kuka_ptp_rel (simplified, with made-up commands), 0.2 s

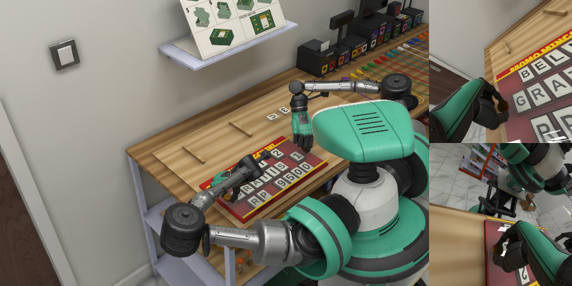R joints 123 54 -114 91 135 -97 -115, 453 -240 890, 1 0 -100, -85 52 0, 10, tips 15 29 124, 16 64 125, 6 44 71, -10 40 63, -21 39 57. L joints 130 56 -114 137 61 -78 94, 454 140 889, 0 0 -100, -99 -15 0, 10, tips 16 -29 124, 16 -64 125, 6 -44 72, -10 -40 64, -21 -39 57. Torso joints 163. Base. Camera -317 776 1898, 62 -48 -62, -64 -77 -5

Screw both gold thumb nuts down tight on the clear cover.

R: PTP_REL {A1 1.44, A2 5.66, A3 -0.87, A4 3.68, A5 1.36, A6 8.28, A7 13.00}
R: GRIP(0.0)
R: SET_middle({middle_x 0.0, middle_y 0.1, middle_z -1.1})
R: SET_ring({ring_x 0.0, ring_y 0.0, ring_z -1.2})
R: SET_little({little_x 0.2, little_y 0.0, little_z -1.1})
L: PTP_REL {A1 0.87, A2 6.52, A3 -1.54, A4 -0.04, A5 2.08, A6 11.85, A7 -21.08}
L: GRIP(0.0)
L: SET_middle({middle_x 0.1, middle_y -0.2, middle_z -2.6})
L: SET_ring({ring_x 0.0, ring_y 0.1, ring_z -2.7})
L: SET_little({little_x 0.7, little_y -1.0, little_z -1.5})
